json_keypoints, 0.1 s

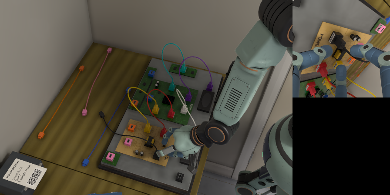R 406 173 922, 60 -4 -80, 80 -4 60, 31, tips 0 -24 147, 21 12 147, -20 11 146. Base. Camera 275 781 1907, 20 -62 -76, -95 -32 0
{"arm": {"points": [334.2, 176.9, 1018.3, 386.2, 173.6, 907.2, 426.6, 171.7, 937.8], "thumb": [0.0, -23.5, 146.7], "index": [20.6, 11.8, 146.5], "middle": [-19.9, 11.3, 146.3]}, "base": [0.0, 0.0, 0.000]}

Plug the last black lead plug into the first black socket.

{"arm": {"points": [317.2, 179.3, 1055.8, 369.2, 176.3, 944.8, 408.8, 167.2, 975.2], "thumb": [0.0, -23.6, 146.7], "index": [20.7, 11.8, 146.5], "middle": [-20.1, 11.3, 146.2]}, "base": [-0.1, -0.1, 0.000]}
